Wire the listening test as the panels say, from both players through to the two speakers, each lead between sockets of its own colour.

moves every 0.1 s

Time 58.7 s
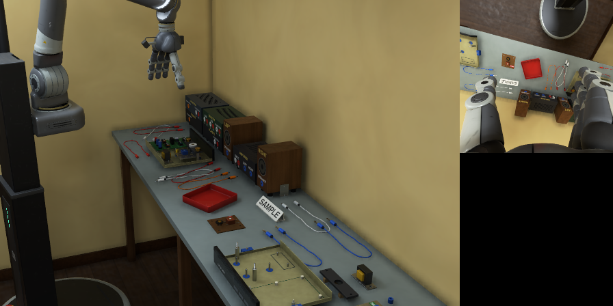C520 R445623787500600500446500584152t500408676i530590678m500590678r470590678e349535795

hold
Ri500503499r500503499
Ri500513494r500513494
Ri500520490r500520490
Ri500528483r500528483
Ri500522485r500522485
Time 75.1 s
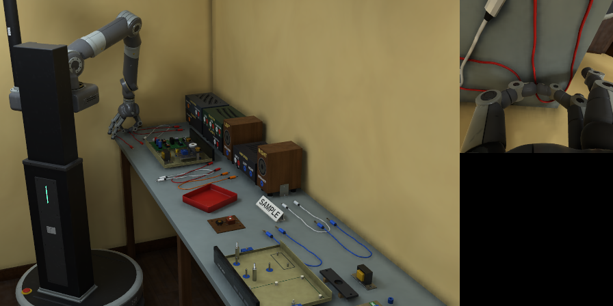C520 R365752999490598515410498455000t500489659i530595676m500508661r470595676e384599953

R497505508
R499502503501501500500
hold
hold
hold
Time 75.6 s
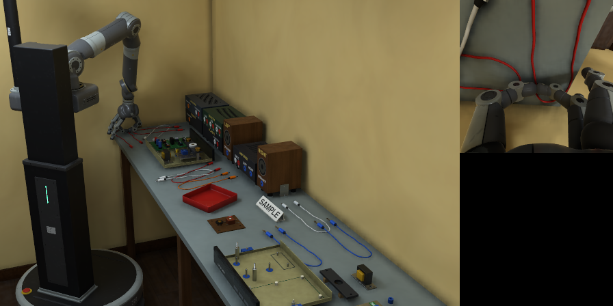C520 R364754999490598517410498457000t500489659i530595676m500508661r470595676e382600954

hold
R500500500
hold
hold
hold
R503501501
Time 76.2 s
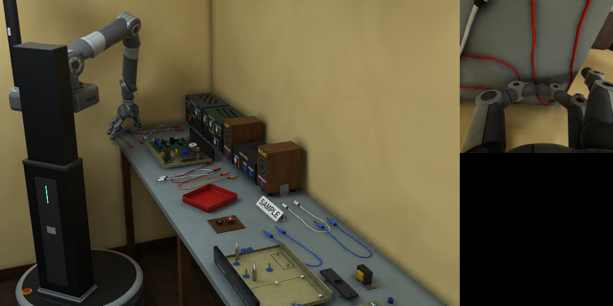C520 R364754999490598517410498457000t500489659i530595676m500508661r470595676e382600954

R506502502
Rt500504496i500508496m500492494r500508496
Rt500497498i500517491m500502497r500517491
Rt500492499i500525485m500509499r500523487
R500500500t500491500i500517489m500510500r500517489
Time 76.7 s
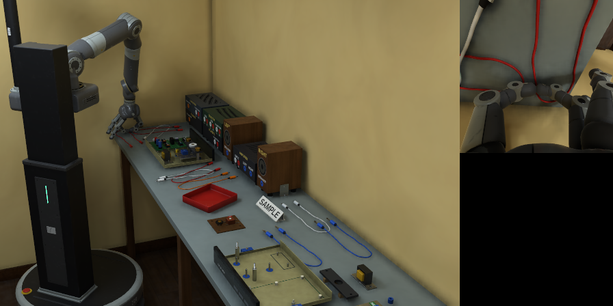C520 R365754999490598517410498457000t500487657i530611668m500510659r470610668e384601953

Ri500514489m500508501r500514489
Rt500497500r500505496
Rm500501500r500510492
R500499500r500505496
R500496500r500503497
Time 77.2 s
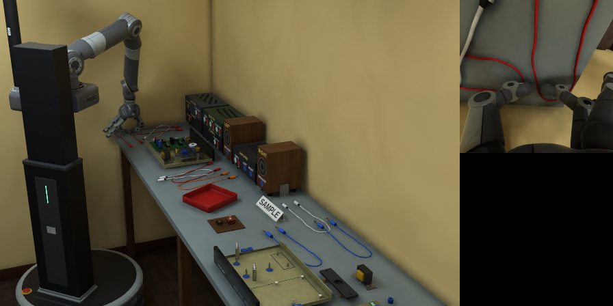C520 R365754999490598517410498457014t500480657i530624657m500518660r470624658e384601953

R500493500t500496501m500504500
R502493497t500494501m500506500
R504495492t500494500
R510493481499500499500
R516490470498501498500
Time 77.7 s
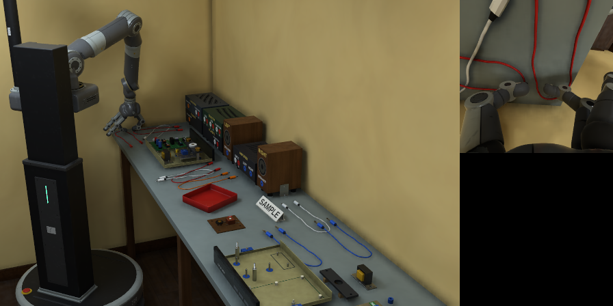C520 R368751999491598516410499457025t500475658i530624657m500523660r470625657e384597951

R521486457498501496500
R525485448497501495500
R526484444496502495500
R527486443495502495500
R528487443495502494500
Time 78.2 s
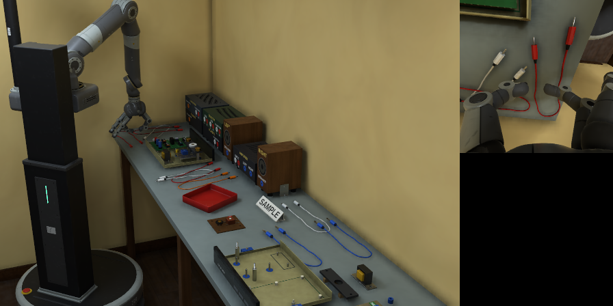C520 R382743982500599511409504460026t500474657i530624657m500523660r470625657e381580944

R528489443496502494500
R527490443496502495500
R528491442496502496500
R528492441497502497500
R527494442498501497500
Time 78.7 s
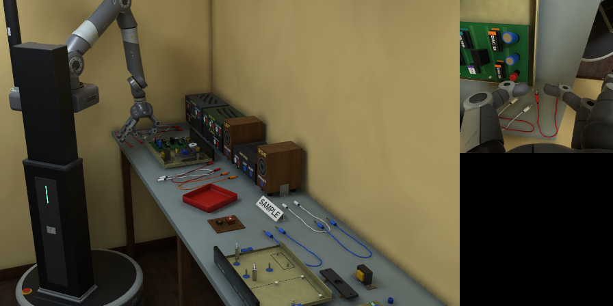C520 R397737950508600505408510463026t500474658i530624657m500523660r470625657e375571941

R526498447
R523501455
R518504464e517506491
R512505475e514507494
R506504486e507506499
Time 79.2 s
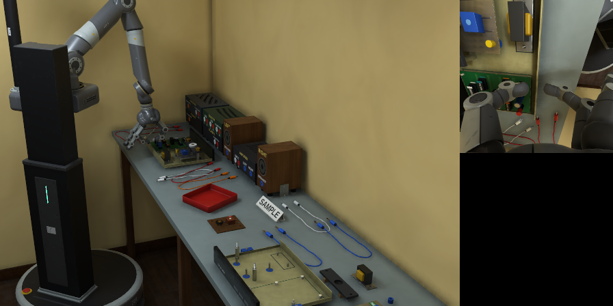C520 R408738928510599504408511463026t500474658i530624657m500523660r470625657e381573938

R503503493e503505502
R502502497e501503502
Re500501501
hold
hold
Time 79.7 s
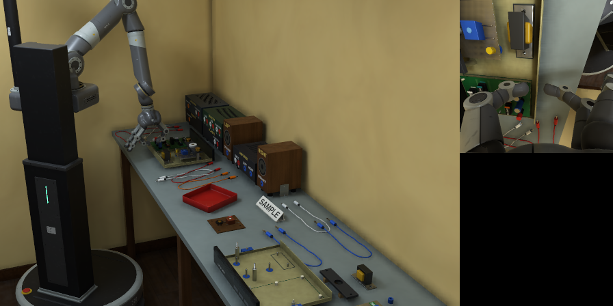C520 R409739926510599504408511463026t500474658i530624657m500523660r470625657e382574938

hold
R500505500
R500511500
R499518500
R499523499
